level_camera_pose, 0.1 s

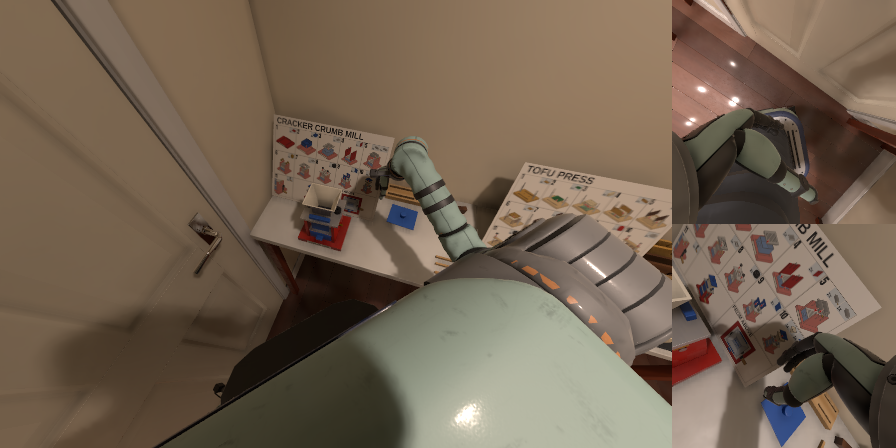R 141 546 472, -10 97 -21, -3 21 98, 33, tips 13 17 104, 18 62 105, 3 62 105. L -261 944 -19, 34 51 79, 25 -86 44, 81, tips 13 10 103, 18 -89 104, 3 -90 105. Base. Head -29 57. Camera 1562, 0 84 54, 100 0 0
R535636368490597479497521598033t500500500i500500500m500500500 L435736245534551579525414544081t500500500i500500500m500500500 B500500500 E500500

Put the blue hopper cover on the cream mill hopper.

R546643368495599487493512599033
